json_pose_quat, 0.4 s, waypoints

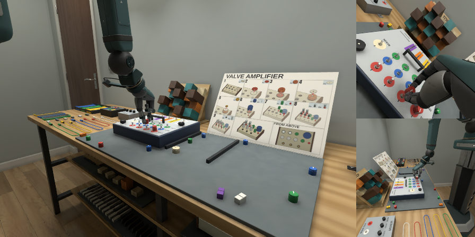R 544 -122 98, 3 -1 -100, 96 -27 3, 4, tips 15 33 125, 15 61 126, 6 45 64. Base. Camera -104 -406 266, 94 23 -23, 24 -97 -1
{"arm": {"position": [0.544, -0.122, 0.098], "rotation": [0.014, 0.798, 0.603, 0.010], "gripper": 0.004, "thumb": [0.015, 0.033, 0.125], "index": [0.015, 0.061, 0.126], "middle": [0.006, 0.045, 0.064]}, "base": [0.000, 0.000, 0.000]}

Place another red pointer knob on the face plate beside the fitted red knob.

{"arm": {"position": [0.543, -0.123, 0.095], "gripper": 0.000, "thumb": [0.016, 0.039, 0.124], "index": [0.016, 0.054, 0.124], "middle": [0.006, 0.044, 0.067]}}
